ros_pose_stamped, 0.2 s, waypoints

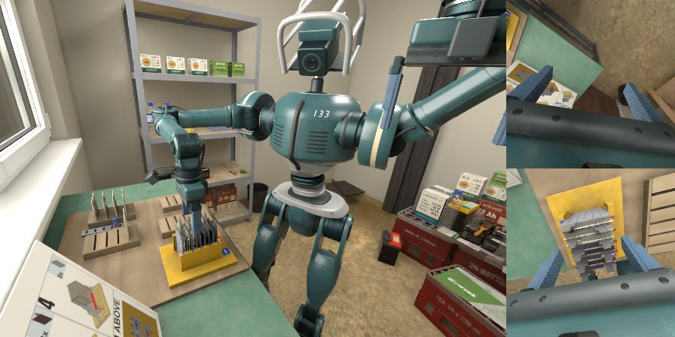R 423 -150 989, 0 0 -100, -39 -92 0, 90. L 372 309 1306, 0 0 -100, 0 100 0, 110. Base. Camera 755 288 1350, -76 -54 -36, -59 80 5
right_pose: {position: {x: 0.4227, y: -0.1497, z: 0.9885}, orientation: {x: 0.980, y: -0.201, z: 0.002, w: 0.001}}
right_gripper: {position: 0.0897}
left_pose: {position: {x: 0.3722, y: 0.3090, z: 1.3061}, orientation: {x: -0.001, y: 1.000, z: 0.000, w: 0.000}}
left_gripper: {position: 0.1100}
base: {forward: 0.0000, left: 0.0000, turn_left: 0.000}

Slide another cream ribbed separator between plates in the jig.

right_pose: {position: {x: 0.4293, y: -0.1698, z: 1.0175}, orientation: {x: 0.980, y: -0.201, z: 0.002, w: 0.002}}
left_pose: {position: {x: 0.3720, y: 0.3090, z: 1.3062}, orientation: {x: -0.001, y: 1.000, z: 0.000, w: 0.000}}
base: {forward: -0.0002, left: -0.0001, turn_left: 0.000}
